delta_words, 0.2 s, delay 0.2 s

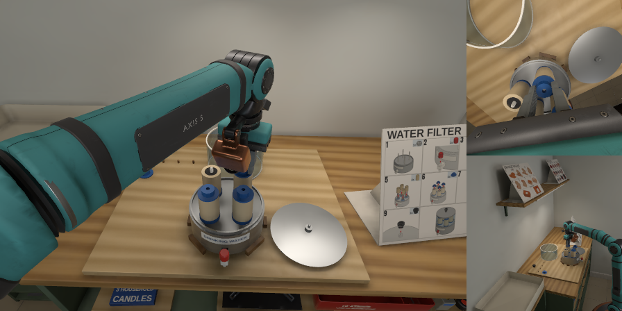R 26 385 458, 0 100 1, 94 0 -35, 29. Camera 573, 0 61 79, 100 -1 0

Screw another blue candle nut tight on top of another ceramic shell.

R left 1 away 1 tipaway 0 open 10
